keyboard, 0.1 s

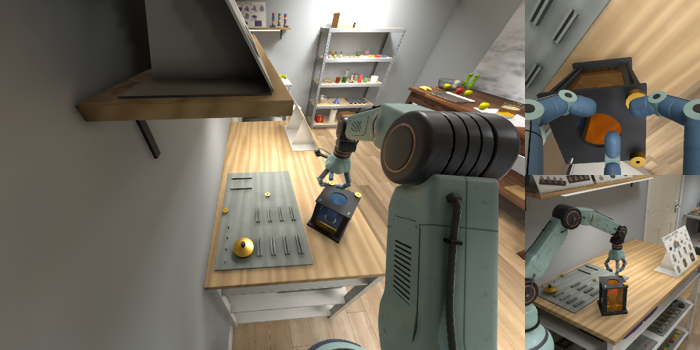R 285 512 522, 0 100 -1, 96 0 27, 38, tips 0 -27 133, 24 14 133, -23 14 132. Base. Head -5 41. Camera 712, 0 66 75, 100 0 0

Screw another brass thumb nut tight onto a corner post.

> a17 f4 w6 q9
